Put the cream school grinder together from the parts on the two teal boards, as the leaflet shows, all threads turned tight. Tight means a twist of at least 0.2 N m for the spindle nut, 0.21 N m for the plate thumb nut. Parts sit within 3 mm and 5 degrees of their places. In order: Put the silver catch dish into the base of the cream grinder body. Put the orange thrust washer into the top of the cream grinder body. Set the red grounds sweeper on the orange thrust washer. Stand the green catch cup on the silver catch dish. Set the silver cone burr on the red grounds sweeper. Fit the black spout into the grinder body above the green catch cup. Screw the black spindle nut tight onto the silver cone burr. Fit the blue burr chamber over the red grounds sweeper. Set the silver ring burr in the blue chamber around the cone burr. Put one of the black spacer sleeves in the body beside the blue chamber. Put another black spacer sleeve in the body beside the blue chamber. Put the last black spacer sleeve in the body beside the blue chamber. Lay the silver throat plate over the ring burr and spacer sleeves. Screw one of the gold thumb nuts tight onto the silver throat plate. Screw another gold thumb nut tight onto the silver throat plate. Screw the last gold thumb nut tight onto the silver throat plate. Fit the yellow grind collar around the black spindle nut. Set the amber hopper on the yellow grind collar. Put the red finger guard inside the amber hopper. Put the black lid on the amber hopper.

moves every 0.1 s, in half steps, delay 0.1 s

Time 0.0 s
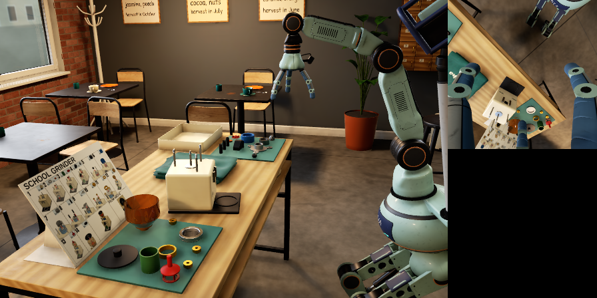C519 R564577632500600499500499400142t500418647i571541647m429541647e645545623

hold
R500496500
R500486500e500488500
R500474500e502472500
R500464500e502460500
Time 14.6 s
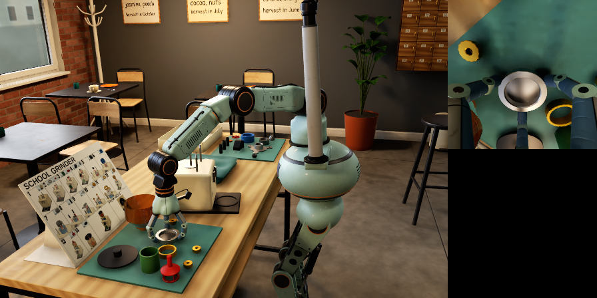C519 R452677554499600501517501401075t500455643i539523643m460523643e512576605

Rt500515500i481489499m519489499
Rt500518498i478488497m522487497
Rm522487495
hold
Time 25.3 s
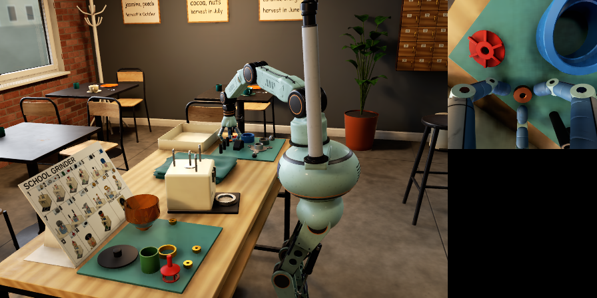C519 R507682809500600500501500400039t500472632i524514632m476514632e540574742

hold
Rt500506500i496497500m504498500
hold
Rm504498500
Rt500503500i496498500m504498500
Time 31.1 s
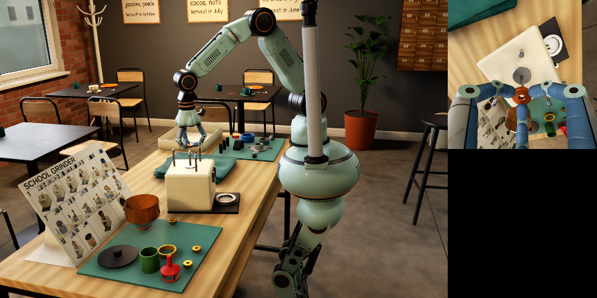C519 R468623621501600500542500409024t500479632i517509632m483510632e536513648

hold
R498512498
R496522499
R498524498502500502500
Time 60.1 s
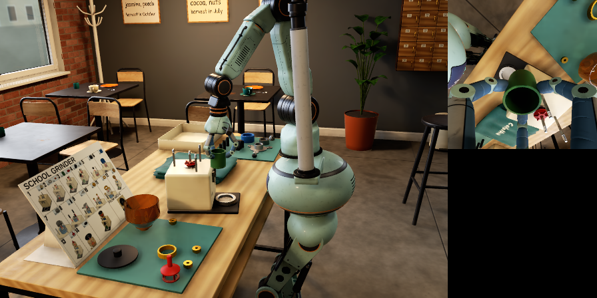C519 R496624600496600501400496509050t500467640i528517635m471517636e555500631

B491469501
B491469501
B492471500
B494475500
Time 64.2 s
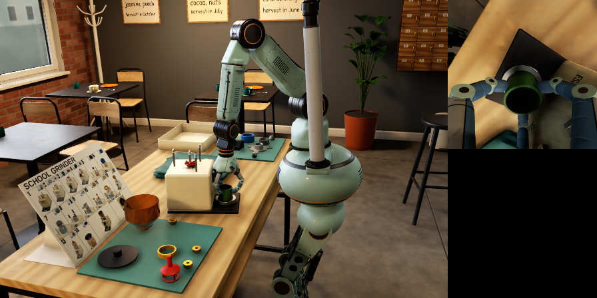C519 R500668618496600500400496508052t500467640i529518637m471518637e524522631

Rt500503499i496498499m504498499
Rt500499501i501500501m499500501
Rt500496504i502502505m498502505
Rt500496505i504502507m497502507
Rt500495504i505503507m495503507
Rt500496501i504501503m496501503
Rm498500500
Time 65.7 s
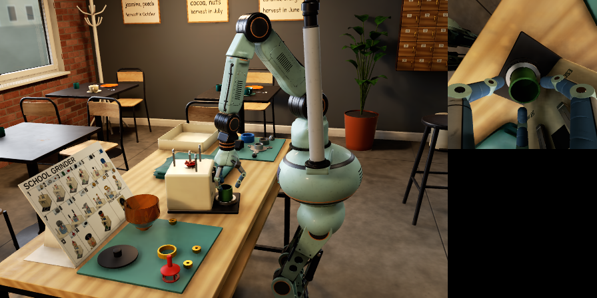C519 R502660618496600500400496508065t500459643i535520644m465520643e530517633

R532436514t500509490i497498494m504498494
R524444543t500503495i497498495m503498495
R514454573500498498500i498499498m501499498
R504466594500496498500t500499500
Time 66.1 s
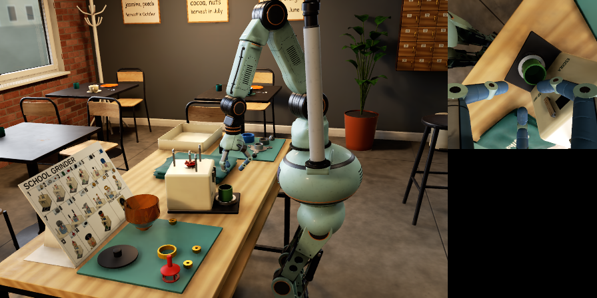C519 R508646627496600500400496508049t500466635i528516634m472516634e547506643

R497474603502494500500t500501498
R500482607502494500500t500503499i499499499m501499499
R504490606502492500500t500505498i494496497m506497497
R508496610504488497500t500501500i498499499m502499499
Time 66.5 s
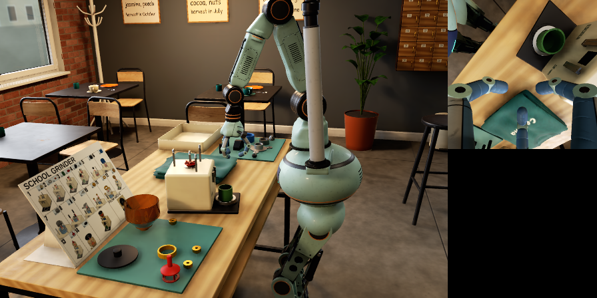C519 R508642647496600499400496504046t500468634i527515633m473515633e553503651

R516500609504488497500t500500499i501501501m499501501
R522504608504488499500t500499499i503502501
R526508609504486499500
R530510607502486498500
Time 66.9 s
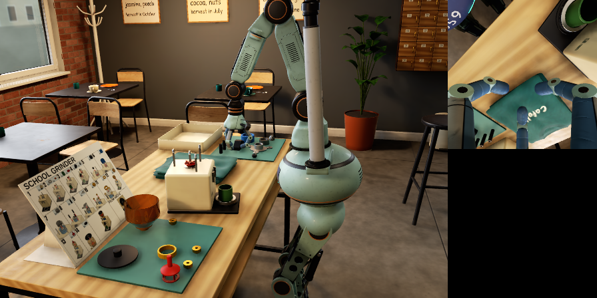C519 R512642670496600500400496494045t500469633i526515633m474515633e555503658

R532512607502488498500
R536516606504488497500
R538518604504486497500
R540518602504486497500
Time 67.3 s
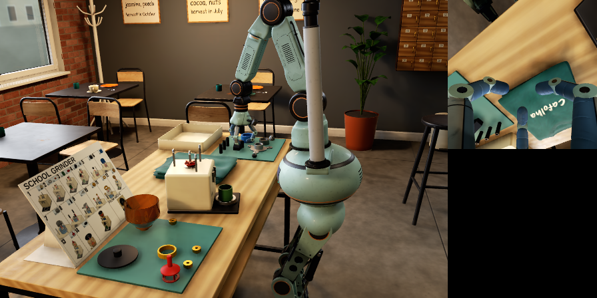C519 R520645696497600499402497483046t500469633i527515633m473515633e554505670

R540518602504486499500
R540518602502486500500
R540518604502488498500
R540520602502488498500
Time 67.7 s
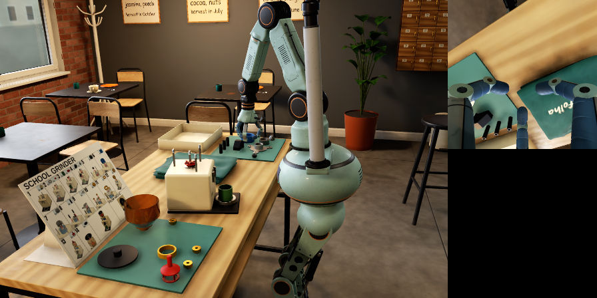C519 R528648715497600499403497474046t500469633i527515633m473515633e554508679

R540520604504486497500
R542520603504486497500
R540518602502488498500
R540518604502488498500
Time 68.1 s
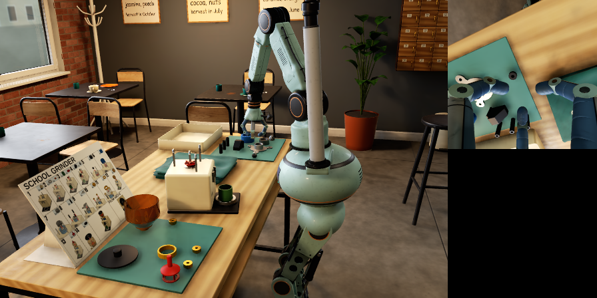C519 R537652737498600500407498464046t500469633i527515633m473515633e555513693

R540520602502486498500
R540520602502486498500
R539518600502488498500
R542518601502488500500
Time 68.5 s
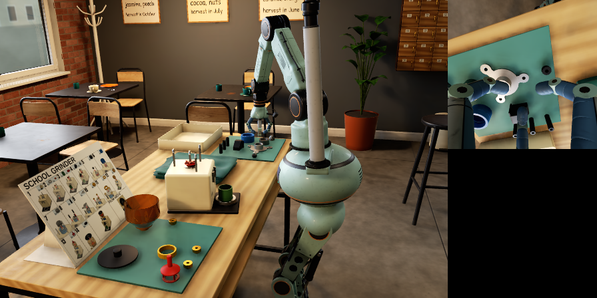C519 R547656762499600499411499454046t500469633i527515633m473515633e559524711

R539518600502486500500
R539518600502488498500
R540518602502490498500
R539518600502492500500
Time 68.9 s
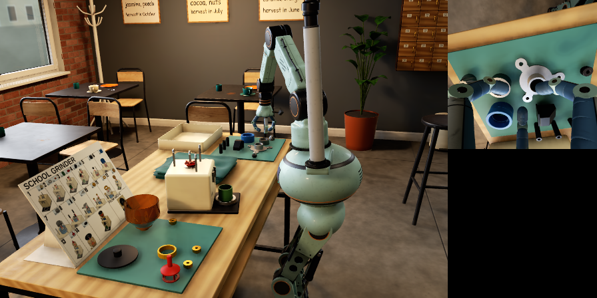C519 R555660784500600499416499446046t500469633i527515633m473515633e564536723

R539518598502494500500
R537516594502496500500
R533514584502496500500
R527512565
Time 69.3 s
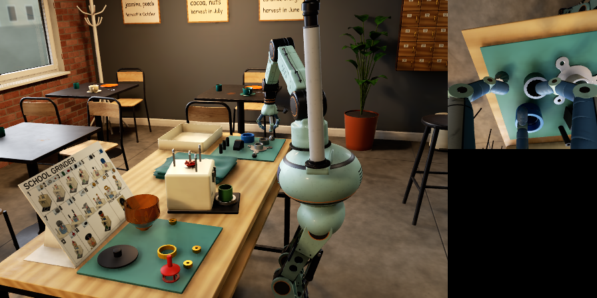C519 R564664805500600499418499443046t500469633i527515633m473515633e570551734

R516508542
R507502521
hold
R500500502
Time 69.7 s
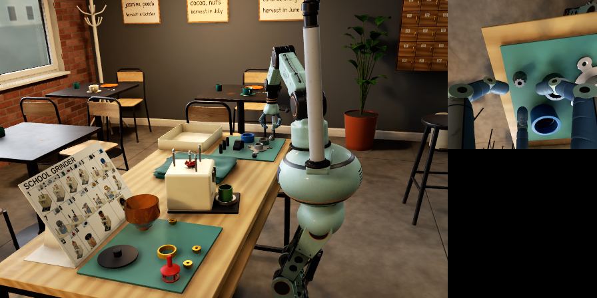C519 R566665810500600500418499442046t500469633i527515633m473515633e571556736

hold
R500500500
R500502500
R500510502
R501524504
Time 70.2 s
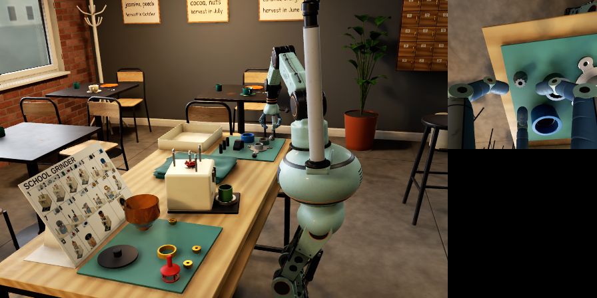C519 R566665811500600500418500443046t500469633i527515633m473515633e571556736

R501538506
R501548504
R500550502
R500548500
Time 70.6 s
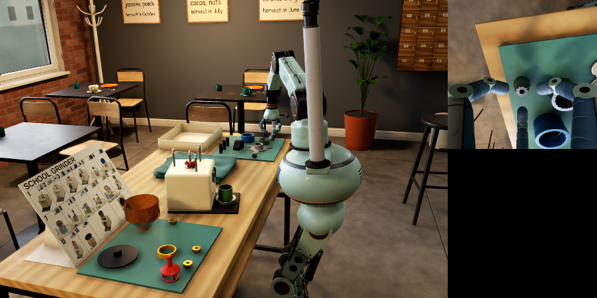C519 R566675812500600500418500443046t500469633i527515633m473515633e571564739

R500540500
R500526500
R500512500
hold
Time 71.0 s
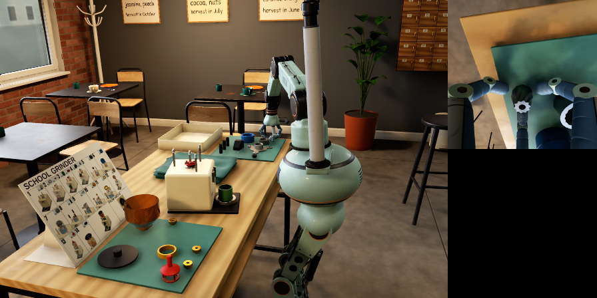C519 R566681812500600500418500443046t500469633i527515633m473515633e571568740

hold
Rt500504500i496498500m505497500
hold
Ri496498500
Rt500505500i496497500m505497500
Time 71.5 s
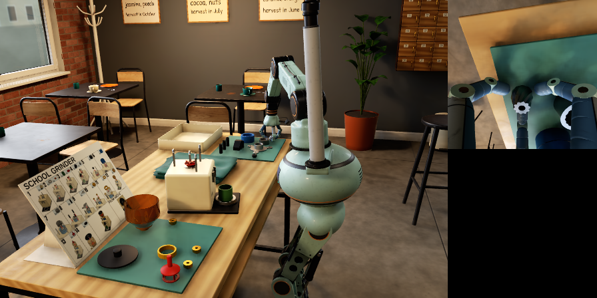C519 R566681812500600500418500443038t500472633i524514633m477513633e571568740

Rt500505500i496497500m505497500
Ri496497500
Rt500498500i496498500m501500500
Rt500504497i492495495m509495495
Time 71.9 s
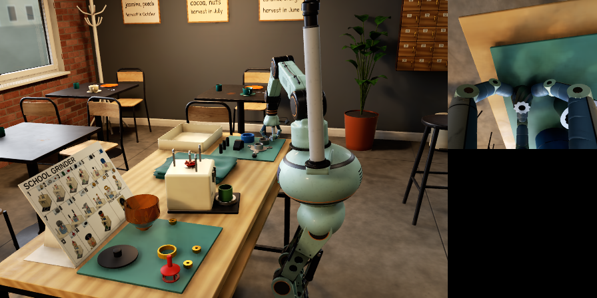C519 R566681812500600500418500443031t500476633i520511633m480511633e571568740

Rt500512492i484491488m517490487
Rt500514492i483491487m518489486
Rt500511494i486492490m515491489
hold
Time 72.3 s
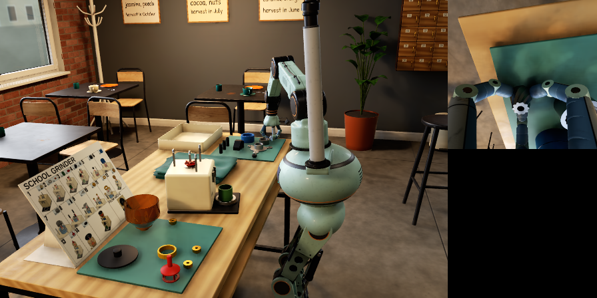C519 R566682812500600500418500443028t500476631i518511631m481510632e571568740

Rm516492489
hold
hold
R500484500
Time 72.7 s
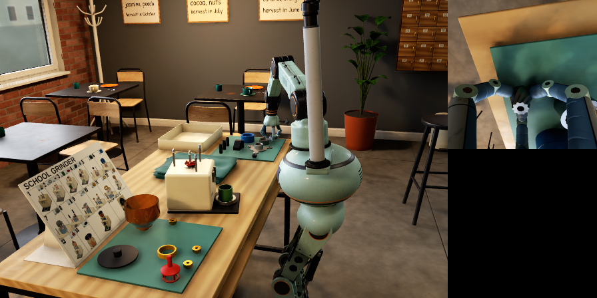C519 R566682812500600500418500443028t500476632i518511631m481510632e571568740

R500464498
R492444487
R484428470500502500500t500512494i486491490m517491488
R473424447t500514492i484489488m519489486
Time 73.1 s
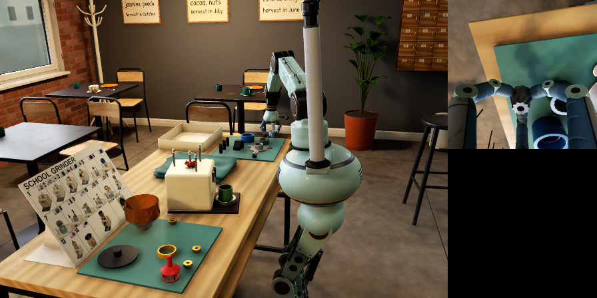C519 R564670808500600500418500443028t500476632i518511631m481510632e570557737

R462432428500504500500t500515491i482488486m521488484
R457440417500506500500t500516490i481488484m522488482
R456448413498506500500i481488485
R454454409498508500500
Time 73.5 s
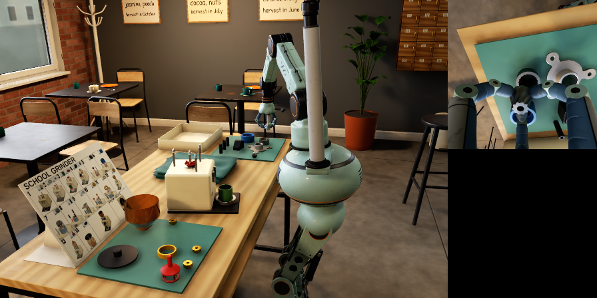C519 R557658794500600501416500446028t500476632i518511631m481510632e566542728

R452460408498510498500
R451462406498512498500
R451464406498512500500
R452466408498512500500
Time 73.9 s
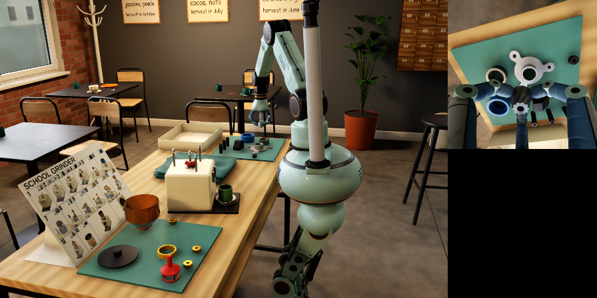C519 R546649774500600501412501453028t500477632i518511631m481510632e561527714

R452468408498512500500
R451468406498512500500
R449466406498512500500
R450466408498512500500
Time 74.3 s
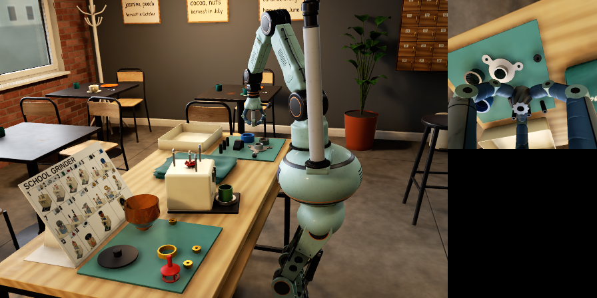C519 R536642753501600501408501461028t500477632i518511631m481510632e557516699

R452466408498512500500
R451466406498512500500
R452468408498512502500i482487485
R450466408498512502500
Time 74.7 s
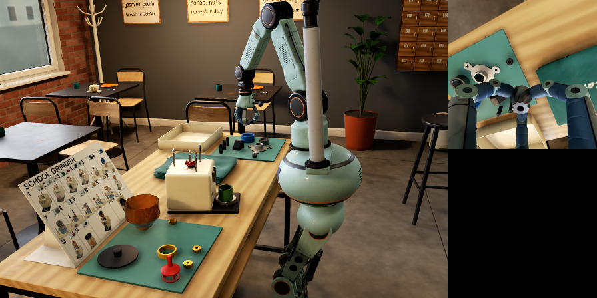C519 R525635733501600501405501469028t500477632i518511631m481510632e556508683

R449466406498512500500
R452468408498512500500
R452466408498512500500
R450466408498512500500
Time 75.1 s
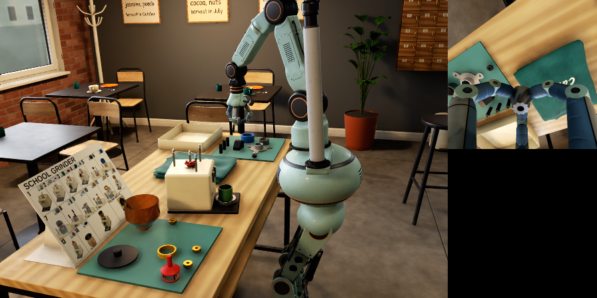C519 R514627712501600501402501478028t500476632i518511631m481510632e559503670

R450468408498512500500
R449468406498512500500
R449468406498512500500
R447472404498512502500
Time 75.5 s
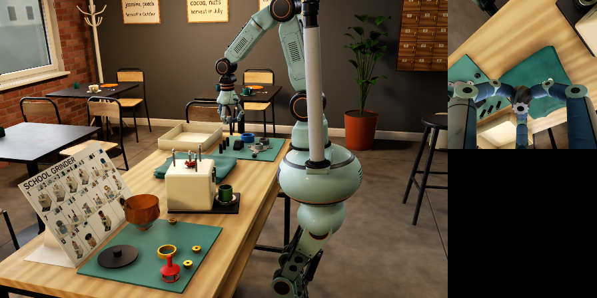C519 R503619689501600501401501489028t500476632i518511631m481510632e563501659

R447478404498510502500
R447482402496510501500
R447488402496512501500
R447492402498512500500
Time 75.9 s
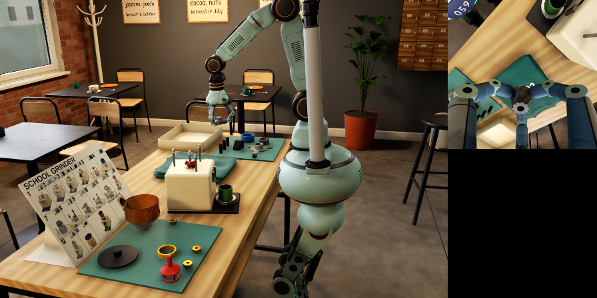C519 R491616667501600501400501497028t500476632i518511631m481510632e561501655

R447498400498512500500i482486485m522487482
R447504402498510500500
R447510404498508500500
R447516402498508502500
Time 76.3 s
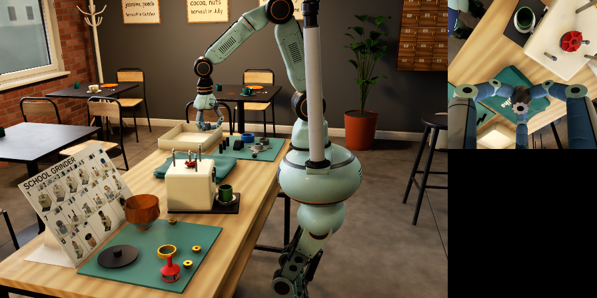C519 R481616646502600501400501505028t500476632i518510631m481510632e551504651

R447520402498506502500
R450522408498504500500
R455524419
R466522438
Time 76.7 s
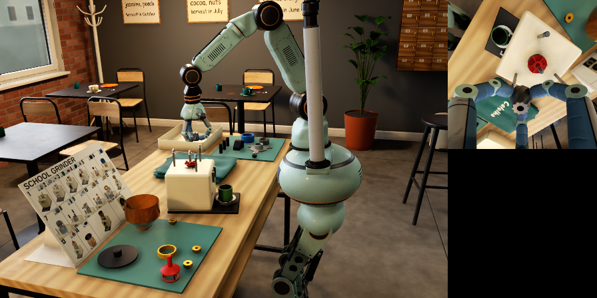C519 R470621626502600501400501508028t500476632i518510631m481510632e540509644

R478516458
R489508479
hold
hold
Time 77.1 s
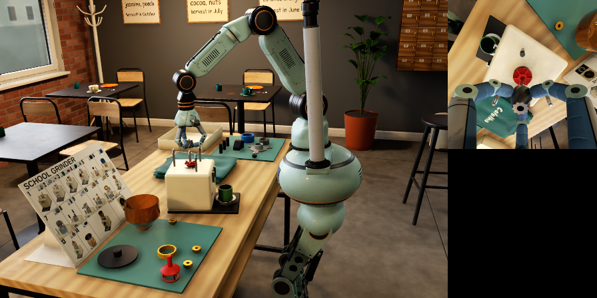C519 R467623620501600500400501508028t500476632i518510631m481510632e536512641

hold
R498510500
R496520503502500498500
R496522503i483485486m521487482
